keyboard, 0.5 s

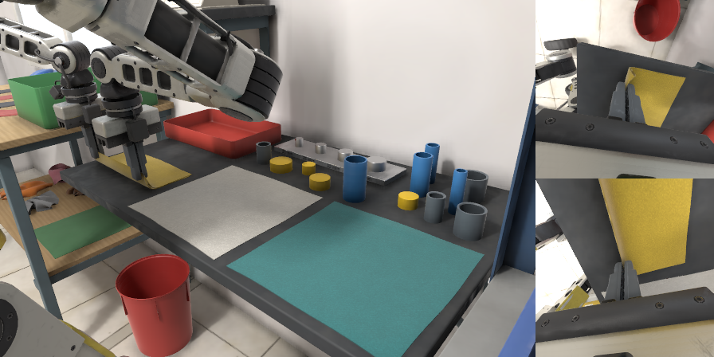R -266 301 727, 3 100 3, 70 -4 71, 2. L -402 301 861, 3 100 3, 70 -4 71, 2. Base. Camera 335, -2 41 91, 100 4 0

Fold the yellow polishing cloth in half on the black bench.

R> a7 f11 s7 x2 L> a7 f10 s7 x2
